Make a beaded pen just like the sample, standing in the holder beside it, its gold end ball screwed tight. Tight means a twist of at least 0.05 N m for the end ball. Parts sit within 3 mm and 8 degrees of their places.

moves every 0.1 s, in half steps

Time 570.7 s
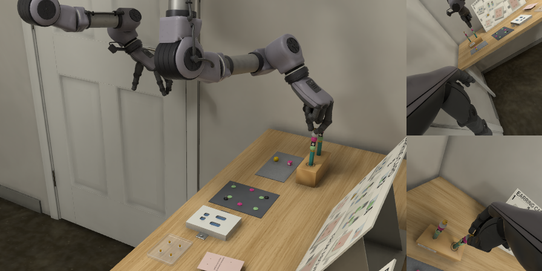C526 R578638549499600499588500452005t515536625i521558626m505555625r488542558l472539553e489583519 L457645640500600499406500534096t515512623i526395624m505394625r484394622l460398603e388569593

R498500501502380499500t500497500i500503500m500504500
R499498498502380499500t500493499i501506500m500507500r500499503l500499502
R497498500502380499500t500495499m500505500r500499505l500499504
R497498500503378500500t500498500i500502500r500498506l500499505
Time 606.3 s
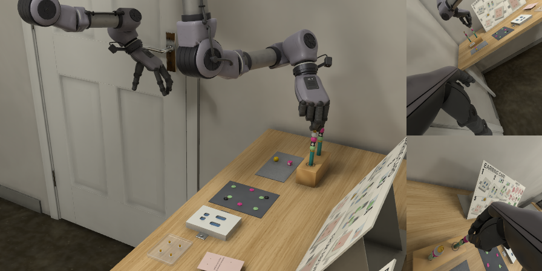C526 R578637550501600499522499402000t515542623i521554625m505548622r488543556l472540552e500587535 L457645640500600500406500534096t515512623i526395624m505394625r484394622l460398603e388569593

R498506501t501499500i500500499m500506502r500499504l500499503
R497504502t500492501i501506500m500512503r500499505l500499504
R497502502t500488501i501510500m500514503r500499506l500499505
R498498501t499488501i501509500m500516503r500499505l500499505
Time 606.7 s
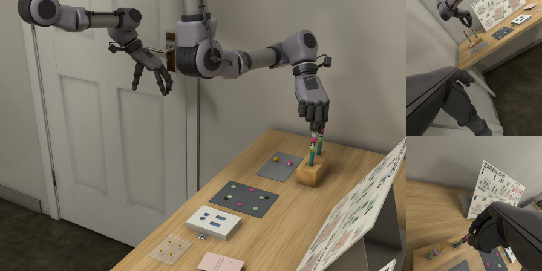C526 R578638550500600499522499402002t515538624i522559625m505552622r488541561l473539555e500587535 L457645640500600500406500534096t515512623i526395624m505394625r484394622l460398603e388569593

R499496498i501506499m500516503r500499504
R500492500i500503500m500512502
R500488500i500501500m500502500
R500482500t500498500m500499500
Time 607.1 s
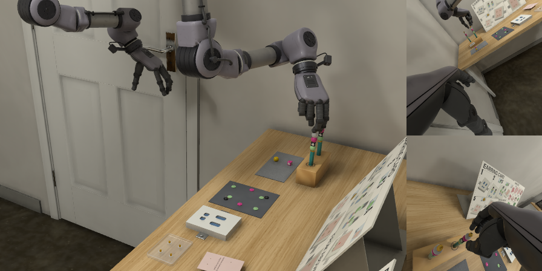C526 R577636550500600499522499402024t515529624i522567625m505569625r489540566l473538559e500587535 L457645640500600500406500534096t515512623i526395624m505394625r484394622l460398603e388569593

R500468497t500496500i500502500m500501500
R500458497500496500500m500502500
R503462498500478500500
R502472499500460500500i500501500
